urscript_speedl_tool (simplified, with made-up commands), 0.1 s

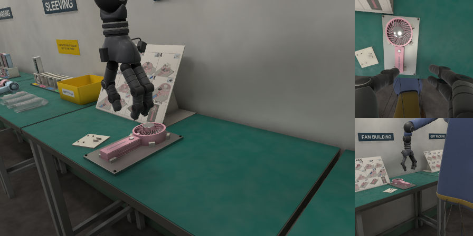R -142 217 655, 1 100 -2, 74 -2 -68, 70, tips 0 -47 175, 15 46 177, -15 45 177. Base. Camera 376, -3 36 93, 100 7 0

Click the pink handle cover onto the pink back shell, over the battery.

halt
